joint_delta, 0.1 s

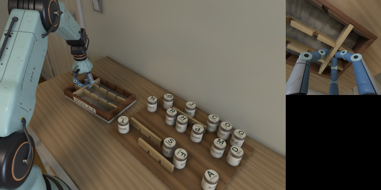R joints -44 47 80 -5 50 -51, 426 413 49, 1 -2 -100, -15 99 -2, 15, tips 0 -22 146, 10 8 143, -9 8 144. Torso joints 317. Base. Camera 26 -410 678, 54 57 -62, 73 -69 1

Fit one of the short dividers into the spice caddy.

R500502498500501500515t500501501i512504504m487504503
